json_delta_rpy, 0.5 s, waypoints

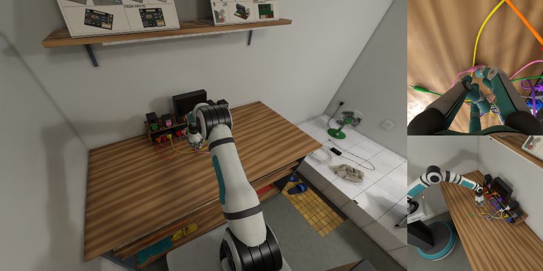R 716 -101 46, 5 -8 -100, 55 -83 10, 35, tips 0 28 99, 13 -4 147, 14 20 147, -14 20 147, -13 -5 147. Base. Camera 19 153 835, 67 -30 -68, -41 -91 0

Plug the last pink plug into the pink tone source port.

{"arm": {"position": {"x": -4.5, "y": 0.6, "z": -0.2}, "rotation": {"roll": 2.5, "pitch": 1.6, "yaw": 47.9}, "thumb": {"thumb_x": 0.0, "thumb_y": -0.3, "thumb_z": -0.3}, "index": {"index_x": -0.1, "index_y": 0.1, "index_z": 0.0}, "middle": {"middle_x": 0.5, "middle_y": 0.1, "middle_z": 0.1}, "ring": {"ring_x": 0.0, "ring_y": 0.1, "ring_z": 0.0}, "little": {"little_x": 0.2, "little_y": 0.1, "little_z": 0.0}}, "base": {"forward": 0.0, "left": -0.1, "turn_left": 0.0}}
